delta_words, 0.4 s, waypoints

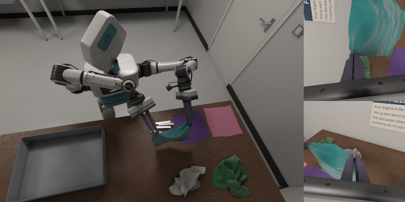R 62 711 245, 51 55 -66, -84 15 -53, 8. L 244 711 308, 22 62 -75, -32 78 54, 2. Base. Camera 1888, 5 86 51, 100 -6 0

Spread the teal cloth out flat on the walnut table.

R right 0 open 1 L right 0 open 1 B500500500
